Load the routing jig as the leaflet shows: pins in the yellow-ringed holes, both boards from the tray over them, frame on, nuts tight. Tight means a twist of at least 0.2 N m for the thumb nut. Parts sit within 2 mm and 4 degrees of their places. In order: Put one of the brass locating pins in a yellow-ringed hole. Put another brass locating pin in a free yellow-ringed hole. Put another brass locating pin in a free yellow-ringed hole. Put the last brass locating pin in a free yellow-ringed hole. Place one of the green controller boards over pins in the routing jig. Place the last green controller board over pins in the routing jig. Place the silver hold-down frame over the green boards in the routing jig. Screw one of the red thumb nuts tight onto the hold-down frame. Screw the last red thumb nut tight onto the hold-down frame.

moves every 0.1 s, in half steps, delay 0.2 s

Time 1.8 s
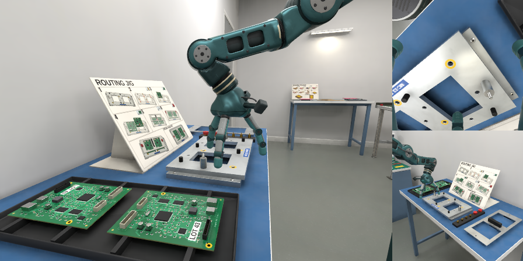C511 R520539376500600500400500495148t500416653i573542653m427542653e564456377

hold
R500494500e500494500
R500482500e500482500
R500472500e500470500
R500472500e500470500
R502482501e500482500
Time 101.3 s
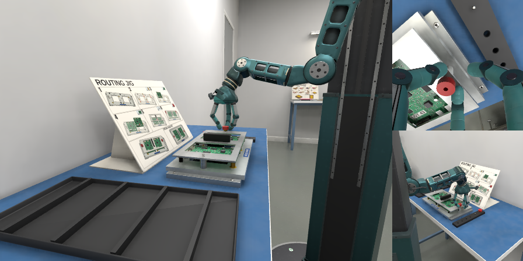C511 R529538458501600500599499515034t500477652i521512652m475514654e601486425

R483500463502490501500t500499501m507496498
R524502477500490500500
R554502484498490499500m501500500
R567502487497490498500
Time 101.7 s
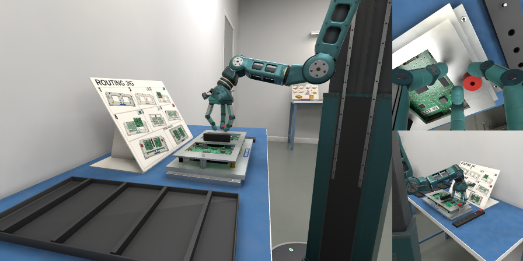C511 R524537451500600501597500522032t500476653i522513653m479512653e599486424

R543502506497490501500i494497498
R505500534500488500500
R479502553501488498500
R470502564503490499500t500503498
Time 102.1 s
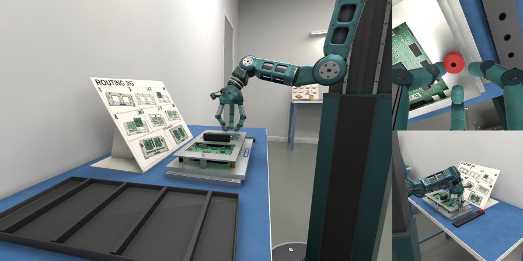C511 R533537452500600499595501531033t500473654i521512652m479512653e604487423

R470502533500492500500t500507498i500500501
R471498487500490500500
R470496453500488500500t500501500
R466498441501488503500t500499500
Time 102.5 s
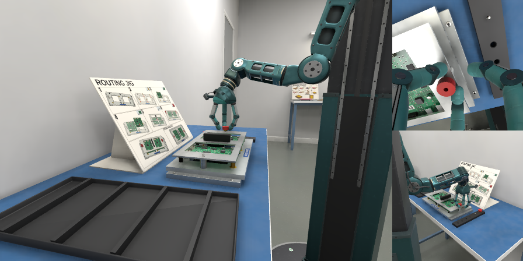C511 R527538458501600500592499539034t500477652i521512653m475514654e598486427

R490500459502490501500m507496497
R529504483500490500500m504498498
R557502500498490499500i500500499m501500499
R569502503497490498500i497498498
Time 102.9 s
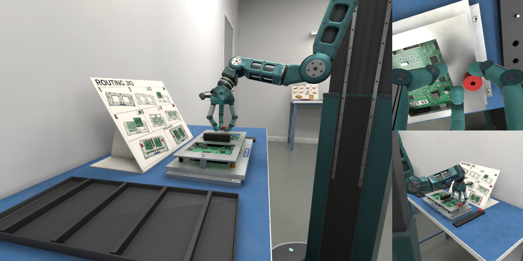C511 R525537450499600501589500546033t500476652i524514654m480512652e599486425

R540500515498488499500i494496498m499501501
R498500534500488500500
R466502547500490500500i499499500
R455502554503490499500t500503499
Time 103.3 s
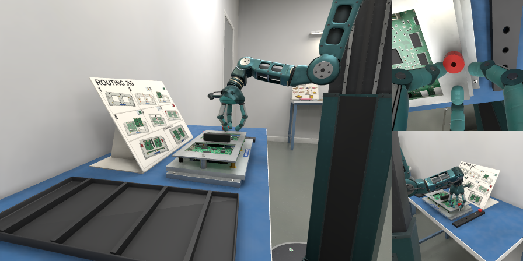C511 R534537452500600500585501553033t500474653i521512652m479512652e603487424

R464502525501490498500t500507498
R475500480498490499500
R482498446500490500500t500501500
R482498435501490503500t500499500
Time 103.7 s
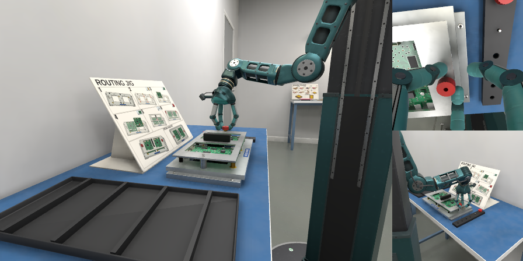C511 R526538458501600500580499560034t500476652i520512652m475514654e595484430

R503500457502490501500m507496497
R534502491500488500500m504498498
R555502513498488499500m501499500
R564504518497490498500
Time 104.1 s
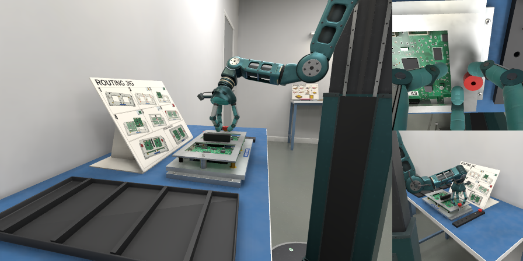C511 R526537449499600501575500567034t500475652i524514654m479512652e597485427

R534502525498490499500i493496498
R489498533500490500500
R457498539500490500500i499499500
R446500542503490499500t500503500
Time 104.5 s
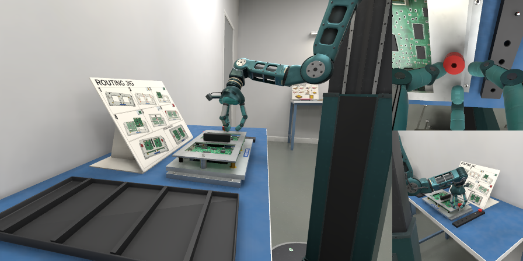C511 R534538454500600499569501573033t500473653i520512652m479512653e598485428

R460502515501490498500t500507499i501501500
R479500473500490500500
R494498442499488502500t500501500
R498498431499488502500
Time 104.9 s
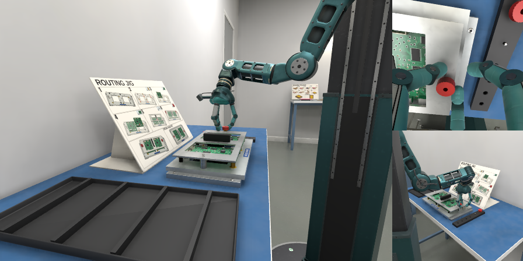C511 R525538458501600500563499577034t500476653i521512652m476514654e591483432

R514500459502490501500t500499500m507496497
R536502499500490500500m504498498
R550502526498490499500m501499500
R556504535497490498500i496498499
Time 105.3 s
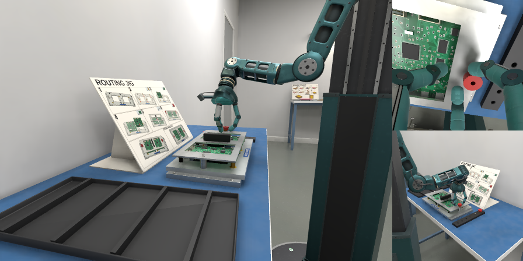C511 R528537449499600501556500583034t500476653i525514653m479512652e594485429

R525502532498490499500i493496498
R480498528500490500500
R449498525503488499500i499499500
R438498528502488501500t500503499
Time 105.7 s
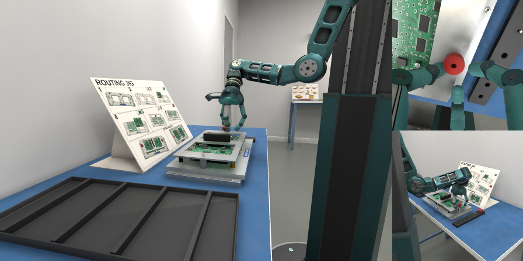C511 R533538455500600499550501587033t500473653i521512652m479512653e594484432

R457502504500490500500t500507498
R488502469500490500500
R509500444502490501500t500501500
R515498434499488502500t500499500
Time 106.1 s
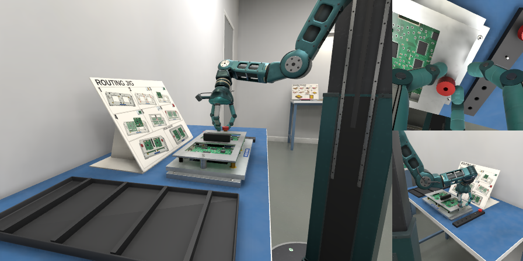C511 R525538457500600500542500591034t500476652i521512653m476514654e587481434

R520500463500490500500m506496498
R534502507500490500500
R542504538498490499500m501500499
R546504547499490497500
